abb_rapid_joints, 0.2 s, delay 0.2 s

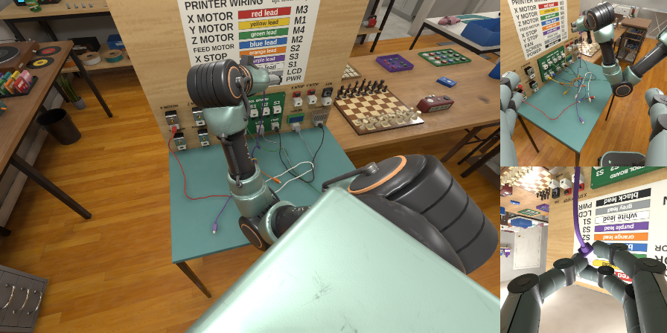R joints 26 -2 133 -64 -103 -77, 460 -431 456, 34 -85 -40, 91 41 -10, 0, tips 0 -5 142, 12 16 148, -12 2 141. L joints -15 146 117 45 66 147, 431 128 554, 0 -96 -29, -100 0 0, 126, tips 0 75 145, 12 -74 147, -12 -74 147. Torso joints 791. Base. Camera 109 -51 747, 45 -42 -78, -68 -73 0
T_ROB_R: MoveAbsJ [26.2,-2.5,133.1,-63.7,-103.5,-77.4], vmax, fine, tool0;
T_ROB_R: g_MoveTo 0.0;
T_ROB_R: Set_thumb [0.0,-4.6,142.3];
T_ROB_R: Set_index [11.5,16.3,148.2];
T_ROB_R: Set_middle [-11.5,1.6,141.1];
T_ROB_L: MoveAbsJ [-14.7,146.3,116.7,44.6,65.8,147.5], vmax, fine, tool0;
T_ROB_L: g_MoveTo 126.1;
T_ROB_L: Set_thumb [0.0,75.1,145.5];
T_ROB_L: Set_index [11.5,-74.1,146.5];
T_ROB_L: Set_middle [-11.5,-74.1,146.5];
Set_torso [791.4];
Set_base [0.0,0.0,0.0];

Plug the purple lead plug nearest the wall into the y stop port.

T_ROB_R: MoveAbsJ [31.0,-4.4,133.3,-67.3,-102.2,-75.2], vmax, fine, tool0;
T_ROB_R: Set_thumb [0.0,16.1,129.6];
T_ROB_R: Set_index [11.5,-15.1,132.5];
T_ROB_R: Set_middle [-11.5,-2.2,139.6];
T_ROB_L: MoveAbsJ [-14.8,146.2,116.7,44.5,65.9,147.5], vmax, fine, tool0;
Set_base [0.1,0.1,0.0];
